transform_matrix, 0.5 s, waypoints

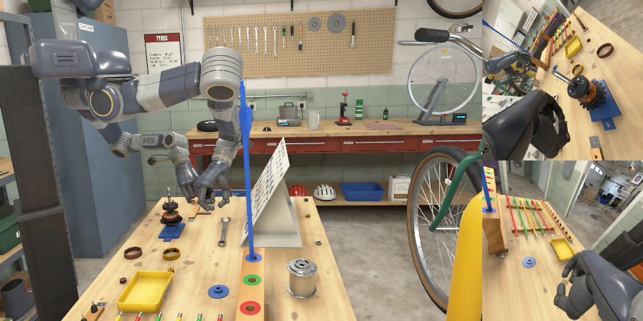R 287 -334 1016, 1 -26 -97, -100 -4 0, 4, tips 18 33 106, 18 61 108, 7 44 74, -10 40 66, -21 39 60. L 333 -74 946, 18 -14 -97, 36 93 -6, 0, tips 18 -37 106, 19 -53 108, 7 -44 68, -10 -41 61, -22 -40 55. Base. Camera -156 -1100 1393, 55 79 -26, 82 -58 -3
right matrix: 0.038 -0.999 0.010 0.287 -0.965 -0.039 -0.258 -0.334 0.258 0.000 -0.966 1.016; gripper: 0.004; thumb: 0.018 0.033 0.106; index: 0.018 0.061 0.108; middle: 0.007 0.044 0.074; ring: -0.010 0.040 0.066; little: -0.021 0.039 0.060
left matrix: -0.913 0.365 0.182 0.333 0.344 0.929 -0.138 -0.074 -0.219 -0.064 -0.974 0.946; gripper: 0.000; thumb: 0.018 -0.037 0.106; index: 0.019 -0.053 0.108; middle: 0.007 -0.044 0.068; ring: -0.010 -0.041 0.061; little: -0.022 -0.040 0.055
base: 0.000 0.000 0.000

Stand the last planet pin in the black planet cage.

right gripper: 0.005
left matrix: -0.581 0.811 0.068 0.303 0.784 0.579 -0.225 -0.107 -0.221 -0.077 -0.972 0.988; thumb: 0.018 -0.039 0.105; index: 0.019 -0.052 0.107; little: -0.021 -0.040 0.055
